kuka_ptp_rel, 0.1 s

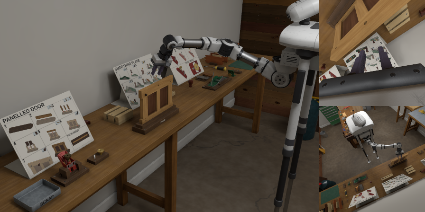R joints -3 112 -94 58 -95 88 -92, 876 327 298, 46 -8 -88, 44 89 15, 32. Torso joints 667. Base. Camera -194 1904 931, 51 -76 -41, -83 -55 0

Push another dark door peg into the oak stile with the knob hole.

PTP_REL {A1 2.66, A2 -0.80, A3 1.74, A4 -0.53, A5 1.78, A6 -0.85, A7 3.12}
